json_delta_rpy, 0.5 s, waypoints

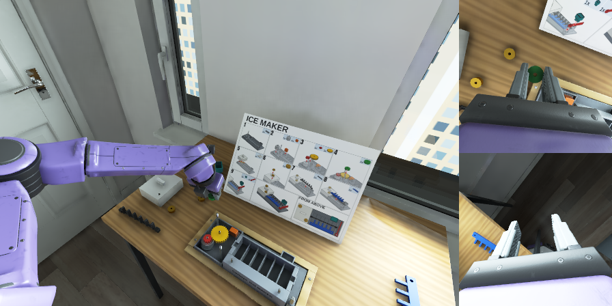R 309 -549 232, 23 -29 -93, -78 -62 0, 56. L 556 242 89, 34 -1 -94, -4 -100 -1, 27. Base. Camera 131 29 640, 73 27 -63, 34 -94 0

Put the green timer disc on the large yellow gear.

{"right": {"position": {"x": -0.2, "y": -0.1, "z": 0.1}}, "left": {"position": {"x": -97.9, "y": -61.6, "z": 5.7}, "rotation": {"roll": -0.1, "pitch": -0.4, "yaw": -9.5}, "grip": 0.18}, "base": {"forward": -0.2, "left": 0.0, "turn_left": 0.0}}
